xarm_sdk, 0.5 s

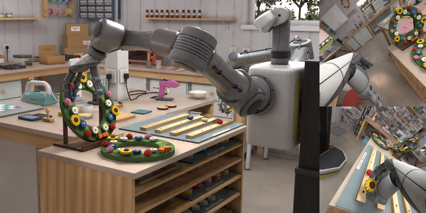R 494 -526 944, 0 0 -100, 19 98 0, 38, tips 14 23 134, 26 77 135, 6 78 135, -11 44 65. L 523 496 1152, 0 0 -100, -100 0 0, 104, tips 9 10 133, 25 -112 135, 6 -113 135, -11 -113 131. Base. Camera -546 1704 1421, 53 -82 -19, -84 -54 1
right.set_servo_cartesian([493.8, -526.2, 943.7, -180.0, 0.1, 168.9])
right.set_gripper_position(314)
right.move_thumb(14.0, 22.8, 133.8)
right.move_index(26.2, 76.7, 135.3)
right.move_middle(6.2, 77.8, 135.1)
right.move_ring(-10.7, 43.7, 65.0)
left.set_servo_cartesian([522.8, 496.1, 1152.3, 179.9, 0.1, -90.0])
left.set_gripper_position(850)
left.move_thumb(8.8, 9.9, 133.1)
left.move_index(24.9, -112.5, 134.8)
left.move_middle(6.5, -112.6, 135.3)
left.move_ring(-11.3, -113.2, 131.3)
base.move(0.0, 0.0, 0.0)

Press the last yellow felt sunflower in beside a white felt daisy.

right.set_servo_cartesian([503.5, -427.3, 960.8, -180.0, 0.1, 169.0])
right.set_gripper_position(192)
right.move_thumb(17.0, 56.6, 123.5)
right.move_index(23.9, 59.4, 130.9)
right.move_middle(5.8, 61.4, 129.7)
right.move_ring(-10.7, 45.1, 61.0)
left.set_servo_cartesian([523.1, 496.5, 1152.0, 179.9, 0.0, -90.0])
base.move(-0.1, 0.1, 0.0)
